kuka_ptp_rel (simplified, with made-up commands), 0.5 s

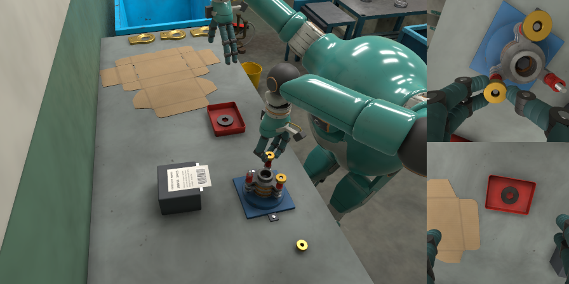R joints 150 87 -85 107 126 -109 -33, 400 -259 272, 0 0 -100, 0 100 0, 126, tips 0 -75 146, 12 74 147, -12 74 147. L joints 139 61 -89 116 -65 82 97, 416 81 121, 2 0 -100, 96 28 2, 17, tips 0 16 145, 12 -17 146, -12 -17 146. Torso joints 386. Base. Camera 778 530 715, -29 -66 -70, -91 42 -1

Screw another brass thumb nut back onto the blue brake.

R: PTP_REL {A1 -0.12, A2 0.03, A3 -0.06, A4 0.10, A5 -0.04, A6 0.13, A7 -0.02}
L: PTP_REL {A1 -6.96, A2 -0.83, A3 8.66, A4 -0.15, A5 -2.72, A6 5.13, A7 -62.20}
L: GRIP(2.0)
